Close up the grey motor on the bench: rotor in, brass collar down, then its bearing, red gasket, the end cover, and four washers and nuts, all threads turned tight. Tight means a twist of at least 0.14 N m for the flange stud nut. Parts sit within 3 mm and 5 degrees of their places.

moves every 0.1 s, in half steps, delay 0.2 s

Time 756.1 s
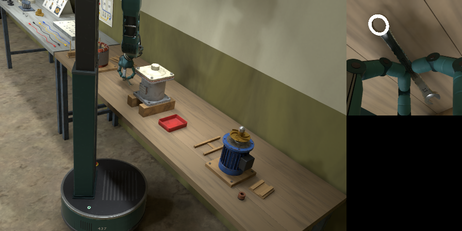C531 R454735744500600500582500443008t500492636i518510637m493504636e464652674

R499488498
R499474496
R497452490499498498500
R495434481499494498500
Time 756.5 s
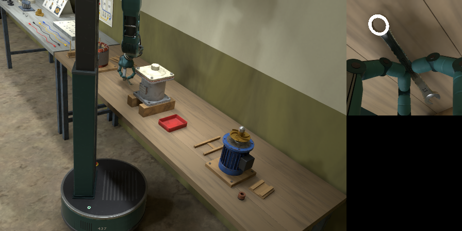C531 R454734744500600499582500443008t500492636i518510637m493504636e464652673

R492420470499488498500
R488416459497484500500
R491414452498484501500
R494414449498486501500
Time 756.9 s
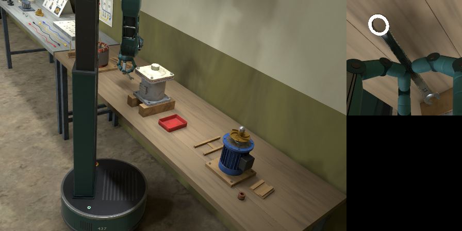C531 R453721741501600499585499447008t500492636i518510637m493504636e464653666

R500418444500488503500
R506420442500490503500
R511426436500494500500
R513432432500498497500
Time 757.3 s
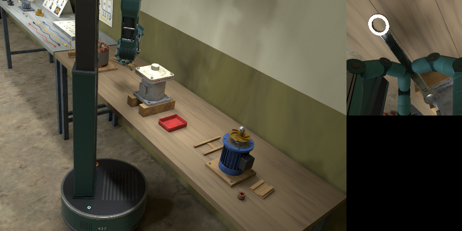C531 R452704731500600499590500456008t500492636i518510637m493504636e463654657

R514446429502498496500
R513458435501498494500
R509474453
R505486471498500497500
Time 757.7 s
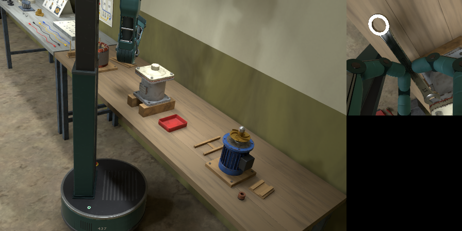C531 R454689717501600501591500459008t500492636i518510637m493504636e462654646

R502494486
hold
hold
hold
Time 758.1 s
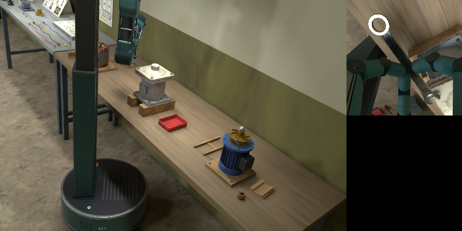C531 R456684707503600501591497459008t500492636i518510637m493504636e461653641

hold
R500508500503500498500
R503518500506500495500
R505520496506500495500
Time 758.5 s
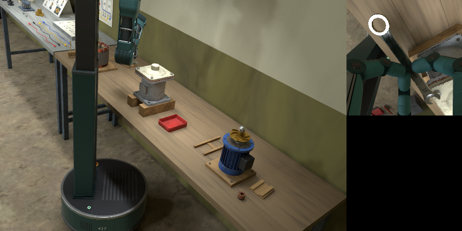C531 R456684708504600501591497460008t500492636i518510637m493504636e461653641

R508518494505498496500
R508512494503498498500
R506504495
R505500496
